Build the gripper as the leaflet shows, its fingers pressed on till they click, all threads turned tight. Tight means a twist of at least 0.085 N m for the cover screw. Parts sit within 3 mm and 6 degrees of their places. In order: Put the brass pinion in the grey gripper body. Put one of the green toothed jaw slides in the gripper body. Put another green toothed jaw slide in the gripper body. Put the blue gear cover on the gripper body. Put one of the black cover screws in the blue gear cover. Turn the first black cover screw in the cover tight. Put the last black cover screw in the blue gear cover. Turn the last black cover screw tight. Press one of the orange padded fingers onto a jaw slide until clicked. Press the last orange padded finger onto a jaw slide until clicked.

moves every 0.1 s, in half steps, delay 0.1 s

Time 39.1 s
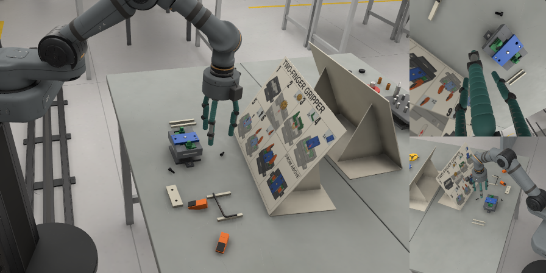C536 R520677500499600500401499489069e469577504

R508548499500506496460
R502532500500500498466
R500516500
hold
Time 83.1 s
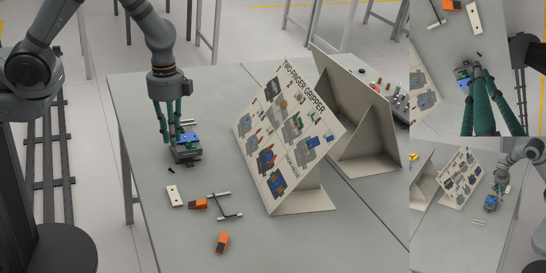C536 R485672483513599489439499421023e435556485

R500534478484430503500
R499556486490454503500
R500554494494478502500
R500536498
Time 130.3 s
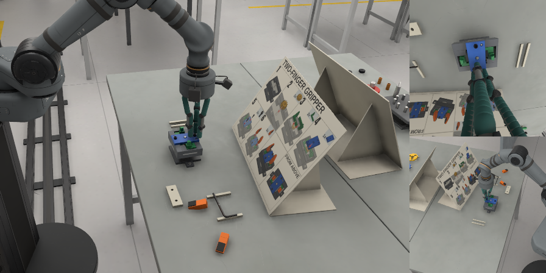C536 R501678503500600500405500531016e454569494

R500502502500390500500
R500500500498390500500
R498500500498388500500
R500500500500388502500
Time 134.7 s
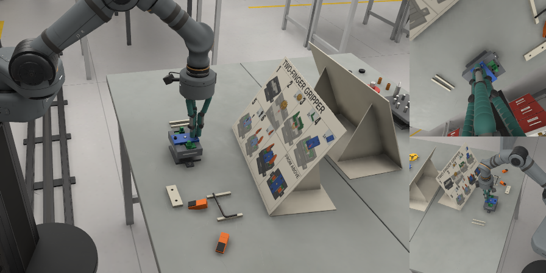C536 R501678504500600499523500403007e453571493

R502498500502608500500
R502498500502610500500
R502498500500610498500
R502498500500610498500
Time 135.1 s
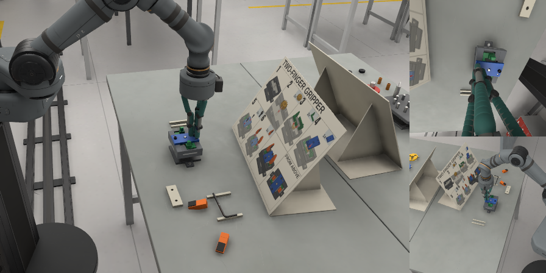C536 R501678504500600500445500416007e454570493

R502498500500610500500
R502498500502610500500
R502498500500610498500
R502498500500610498500
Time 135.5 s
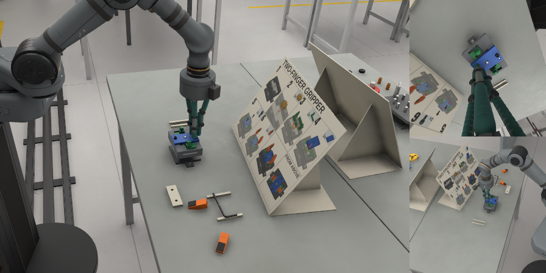C536 R501678504500600500401500484007e454570494

R502498500500610500500e498502498
R502498500502612500500
R500498500500612498500
R500500500500476500500
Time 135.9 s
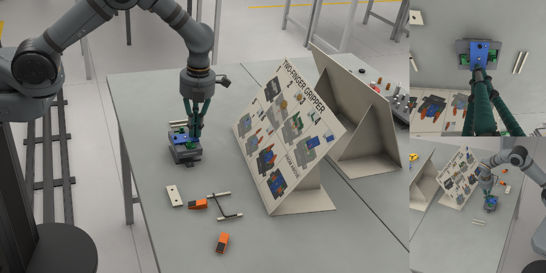C536 R501678504500600500421500561009e454570494

hold
hold
hold
hold
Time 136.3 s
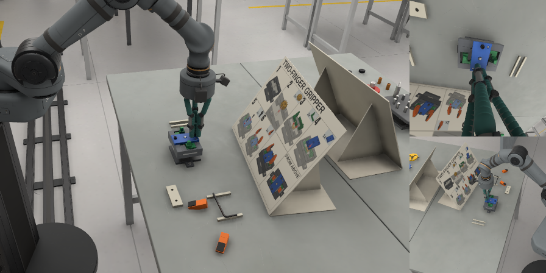C536 R501678504499600500406499534007e454570494

R500500500500500500511
hold
hold
hold
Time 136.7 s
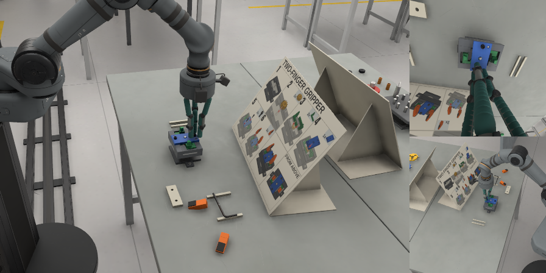C536 R501678504499600500406499534019e454570494

hold
hold
R500482496
R501464488498504500516
R502466454498514502500
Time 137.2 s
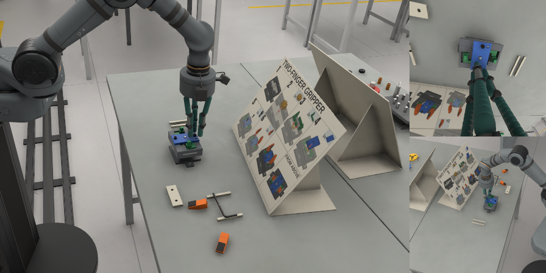C536 R501673502499600500407500536019e453568493

R504482419498524504500
R504494395500532506500
R505502389498534506500
R505510387498534506500
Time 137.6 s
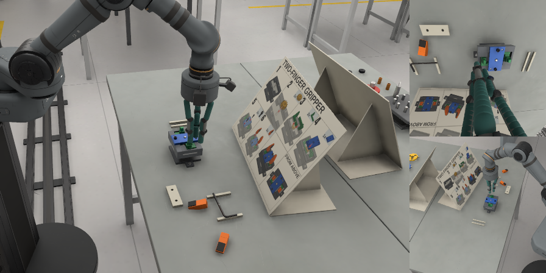C536 R502672482496600500416496554020e454569482

R505518391496534504500
R505524391496534504500
R506528393496534504500
R506526397496534504500
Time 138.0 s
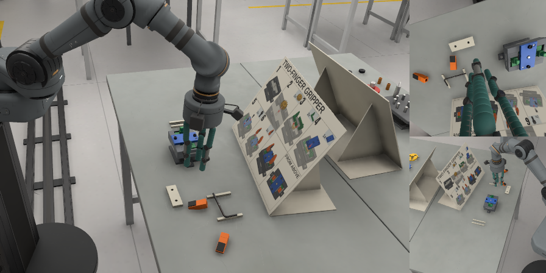C536 R503678456491600500436494576035e458576469

R505524409494528504500
R503524440496520502500
R503522468496510500500
R503514486
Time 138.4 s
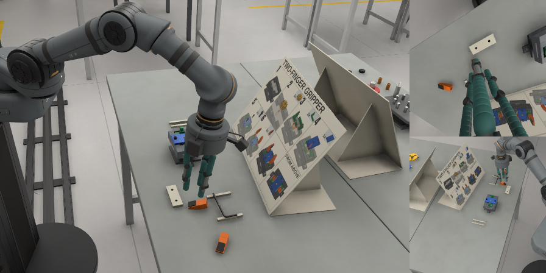C536 R504682445489599500446494584035e461584462

hold
hold
hold
R502512500500504500500
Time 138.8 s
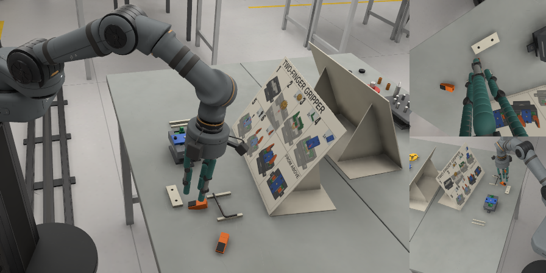C536 R504683444489599499446495584035e461584462

R504526502e506520496
R504532502500502500500e504524494
R502530500
R500528498
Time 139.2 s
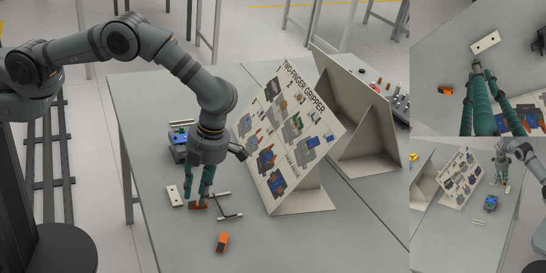C536 R505689444489599499447495585035e462589461

R500522500
R500512500
R500504500
hold
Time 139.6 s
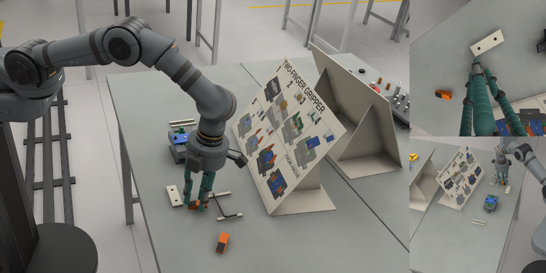C536 R504692444489599499447495585035e463590461

R500500502500500500486
hold
hold
hold
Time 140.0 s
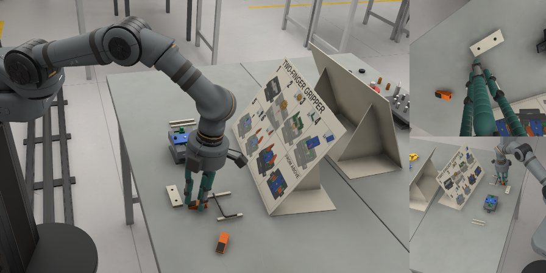C536 R504692445489599499447495585025e463590461

hold
hold
R500500500500500500494
hold
hold
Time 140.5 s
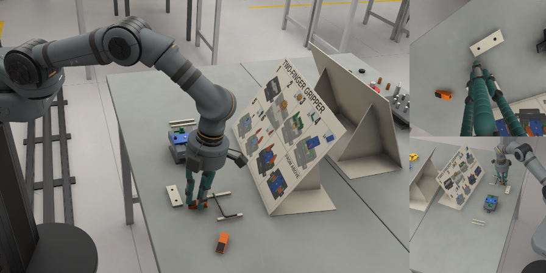C536 R505692445489599499447495585024e463590461

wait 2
R500480500
R501460508
R501456538
R502468572
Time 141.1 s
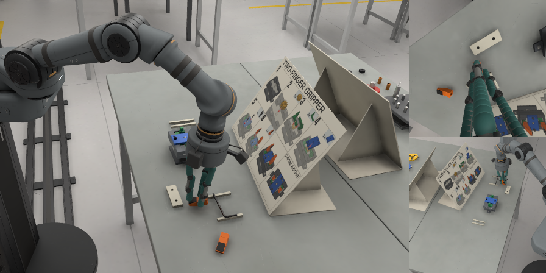C536 R505685448490599499447495585024e461585463

R505490582
R504510570
R502524544
R502530524
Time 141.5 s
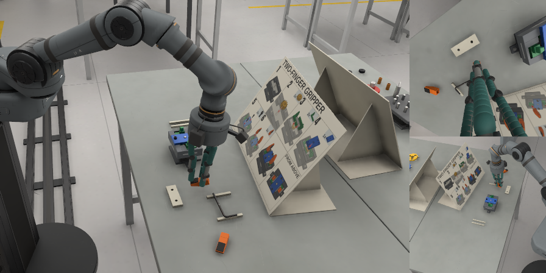C536 R505685462489599498447495585024e463583472

R501530508
R500526502
R500516500
hold
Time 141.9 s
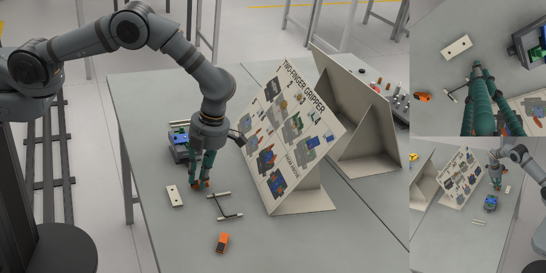C536 R505692463489599499447495585024e464586472

hold
hold
R500500500500500500513
hold
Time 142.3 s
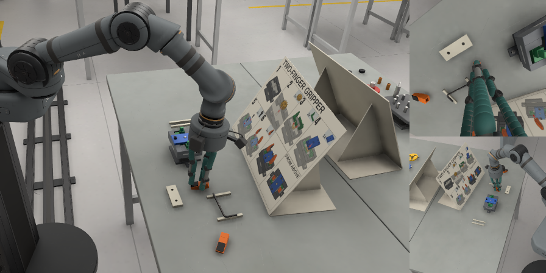C536 R505692463489599499447495585025e464586472

hold
hold
hold
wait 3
R500488500
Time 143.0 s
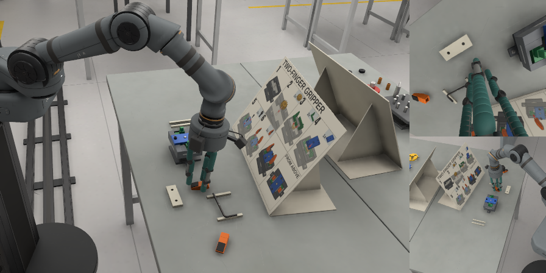C536 R505692463489599499447495585037e464586472

R498476500500500498500
R488468499501500492500
R478470500501498486500
R478486498501498486500
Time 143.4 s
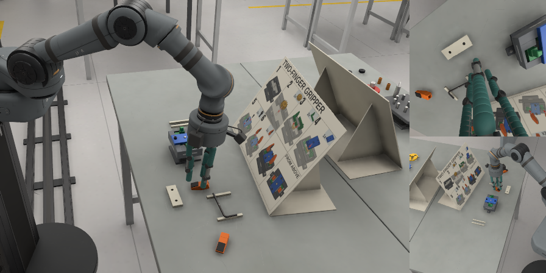C536 R503686463495600499447498585037e458578471

R486504501501498490500
R494510500
hold
hold
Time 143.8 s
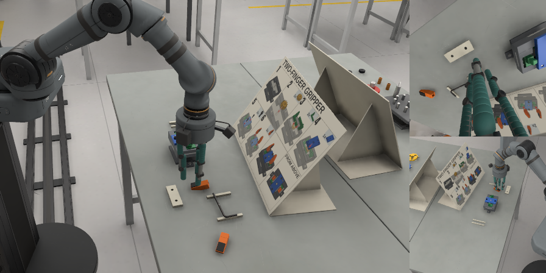C536 R501687463500600499446500584037e455576470

R500500500
R502504500
R502518500500502500500
R502530500
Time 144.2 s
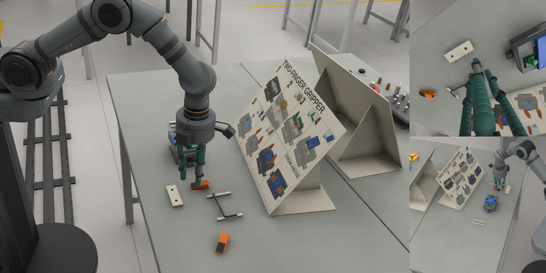C536 R501687463500600499446500584037e456577470

R500534500
R502530500
R500518500
hold
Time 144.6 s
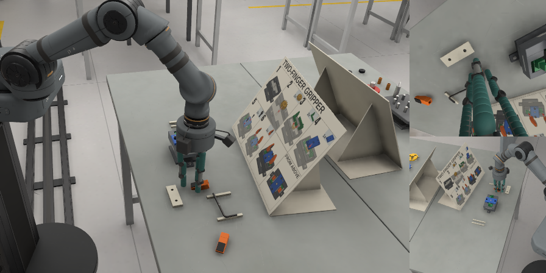C536 R502694463499600499447500585037e458580470

hold
R500500500500500500483
hold
hold
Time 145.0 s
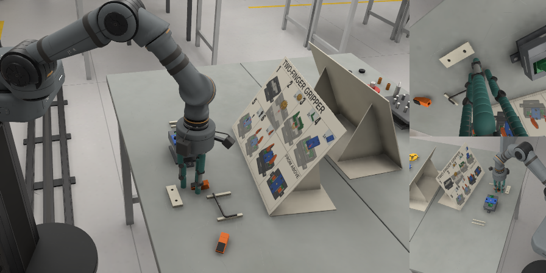C536 R502694463499600499447500585032e458580470

hold
hold
hold
R500500502500500500493
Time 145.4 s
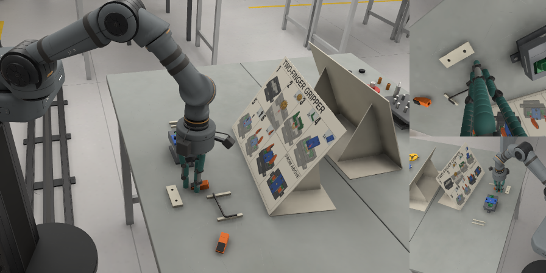C536 R502694463499600499447500585024e458580470

R500500500500500500504
hold
R500500500
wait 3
R500478500
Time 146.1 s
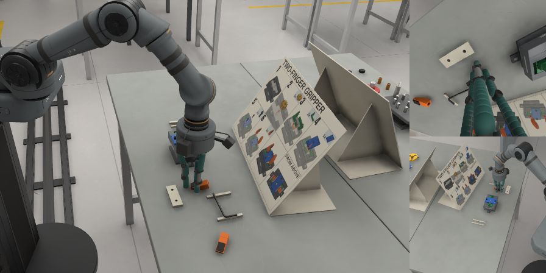C536 R502694463499600499447500585024e458580470

R500458502500494500500
R503442508496468498500
R505438516490438499500
R508446521486418501500
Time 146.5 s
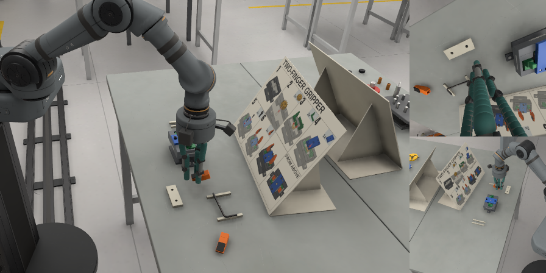C536 R502683465502600496428504570024e454573473

R510458523484408503500e486482531
R512466523482404505500e488488531
R512468523483404507500
R512468525483404509500
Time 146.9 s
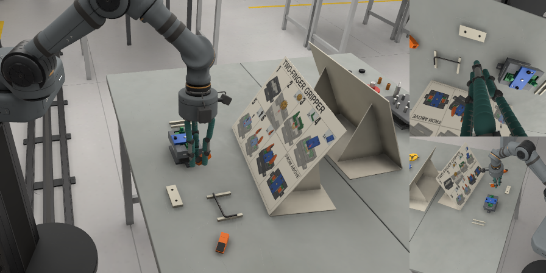C536 R505674471505599485400505496024e451569480

R512474527481406512500
R512484529481408514500
R513500533481414516500
R512524527485434513500
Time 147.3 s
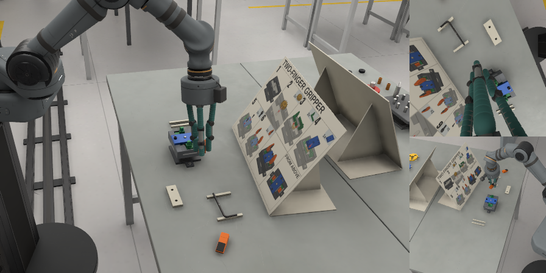C536 R507671476508597477420493441024e452567487

R509544517491458509500
R504556506496480502500
R502558500
R500558500
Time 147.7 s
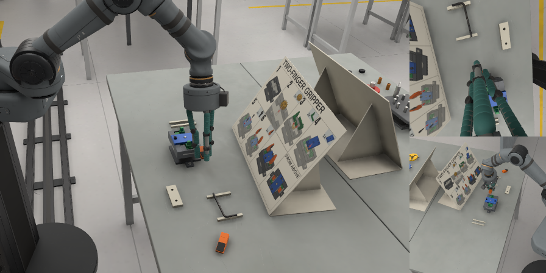C536 R508682478509596474433487427024e457573490

R498552502
R497534510500500500500
R495516516
R493502519504500500500
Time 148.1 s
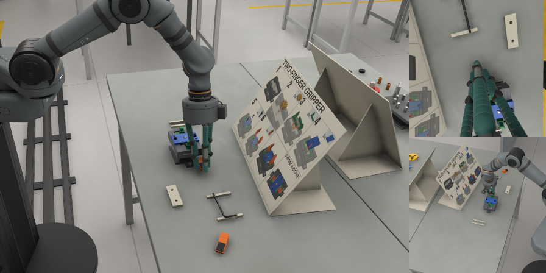C536 R508690480509596474433487427024e459577492

R495492516508500501500
R496484506512500505500
R498480500517500507500
R500474502521500506500
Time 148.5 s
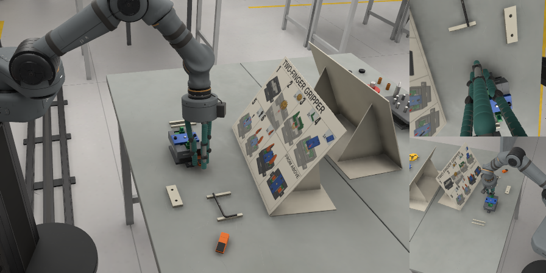C536 R507687482506599484433492426025e458575489

R498472504523500506500
R497474508519500507500
R495474512514500505500
R495474514512500503500
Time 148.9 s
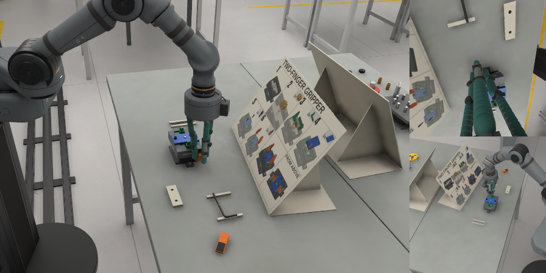C536 R507682483502600496434498425025e457573484

R495476514508500503500
R495476512
R495476512
R495478510
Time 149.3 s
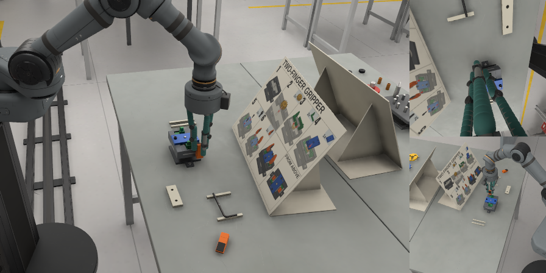C536 R506677486501600499434500425024e455571484

R495478508
R496476506
R498472504
R498464502
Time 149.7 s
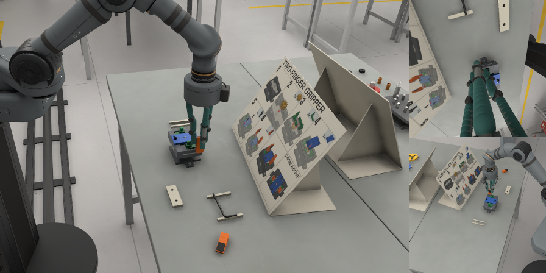C536 R505672487501600499434500425024e453568485

R494458500
R478466506
R463480513
R465496513
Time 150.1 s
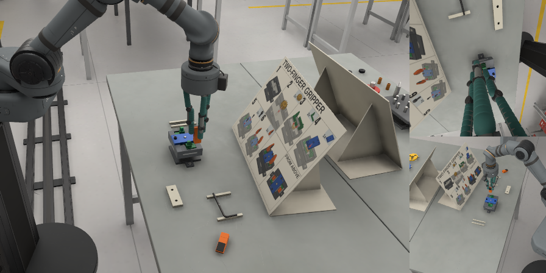C536 R501665489501600499434500425024e448563486

R475506508502502502500
R490508503
R498504500
hold
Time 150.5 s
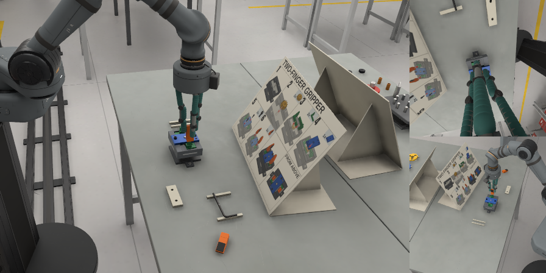C536 R498666489500600500433500426024e446562485

hold
R500502502498500500500
R498504506498498500500
R497506508498498498500
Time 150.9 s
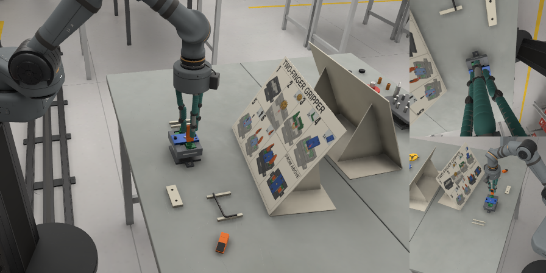C536 R498666490500600499433500425024e447562486

R496504506
R496504504498500500500
R500506502
R502508500500500500490
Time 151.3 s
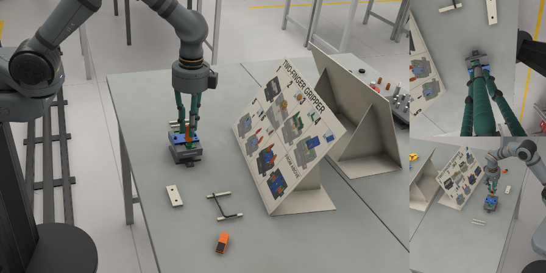C536 R497668491501600498434499425024e447562487

R500508500
R498510500
R500512500
R500516500
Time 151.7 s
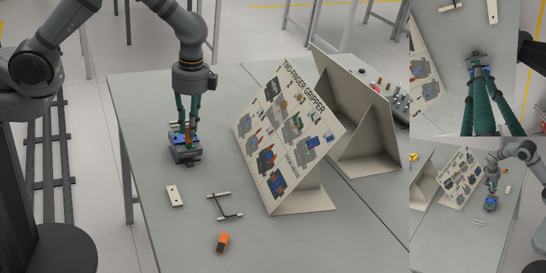C536 R497670491501600498434499425024e447563487

R502512500
R500510500
R500514500
R500516500
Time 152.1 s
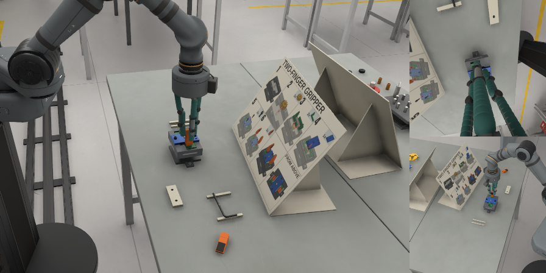C536 R497670491501600498434500425024e448563487

Re502512496
hold
hold
hold
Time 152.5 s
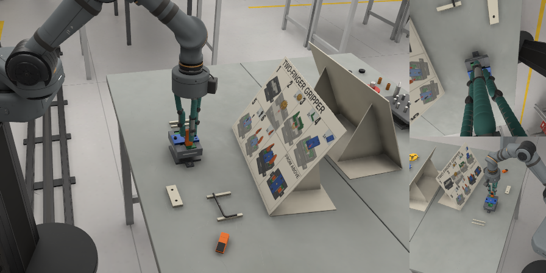C536 R497671491501600499434500425024e447564486

R502506500
R500500500
R500498500
R500496500
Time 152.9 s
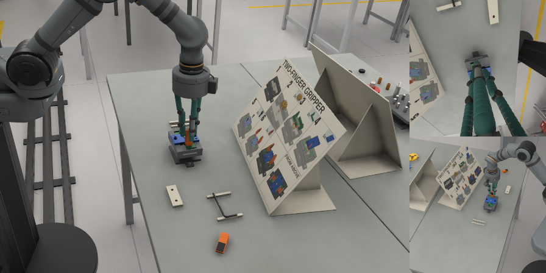C536 R497671491501600498434499425024e447564486

hold
hold
hold
R500496500500500500512
hold
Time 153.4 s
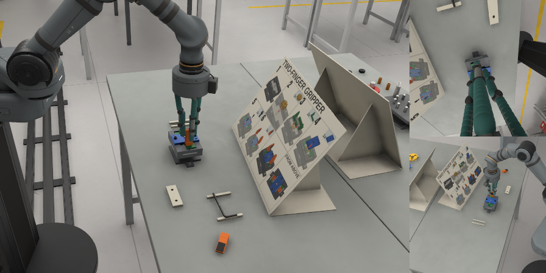C536 R497670491501600498434499425024e447564487

hold
hold
hold
hold
